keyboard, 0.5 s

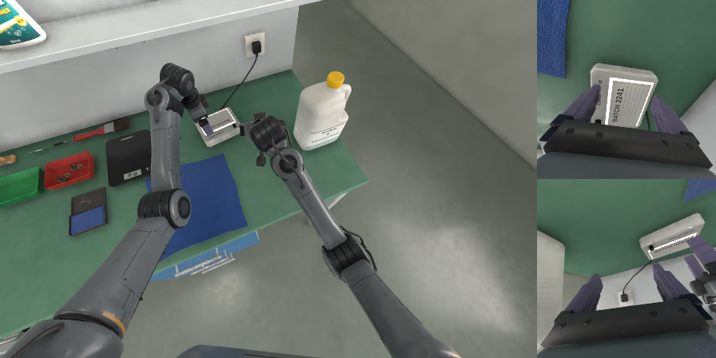R -37 506 425, -17 69 70, -98 -4 -20, 89. L -247 570 498, 1 99 16, -50 -14 85, 90. Base. Camera 645, 0 91 41, 100 0 0

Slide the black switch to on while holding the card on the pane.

R> d12 r9 s15 k2 e3 l1 L> a17 r30 s37 i15 l2
